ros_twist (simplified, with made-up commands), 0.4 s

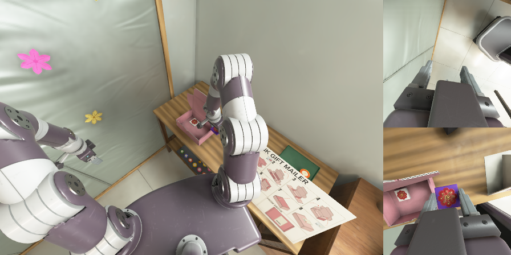R 392 -322 936, 0 -28 -96, -95 -30 9, 55. L 430 332 971, 13 5 -99, -86 -50 -13, 70. Base. Head -20 56. Camera 9 -24 1634, 52 -19 -83, -34 -94 0

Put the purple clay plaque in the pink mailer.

right_twist: {linear: {x: 0.188, y: 0.082, z: -0.110}, angular: {x: -0.21, y: -0.22, z: 0.16}}
right_gripper: {position: 0.045}
left_twist: {linear: {x: 0.001, y: 0.001, z: -0.001}, angular: {x: 0.00, y: 0.00, z: 0.00}}
left_gripper: {position: 0.070}
cmd_vel: {linear: {x: 0.000, y: 0.000}, angular: {z: 0.000}}
head: {pan: 0.00, tilt: 0.00}
